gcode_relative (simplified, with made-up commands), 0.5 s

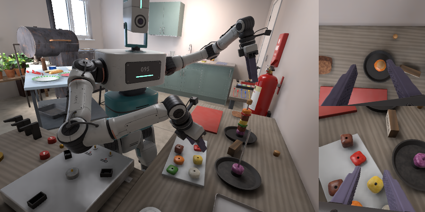R 462 52 89, 6 61 -79, 100 -8 1, 49. L 472 437 334, 32 20 -93, 54 -84 0, 65. Base. Camera 762 -461 490, -68 63 -39, 66 75 6

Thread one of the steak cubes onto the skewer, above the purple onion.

T1 G91 G1 X-72.0 Y-19.2 Z-1.6 A-0.1 B-0.2 C11.2 S48.7
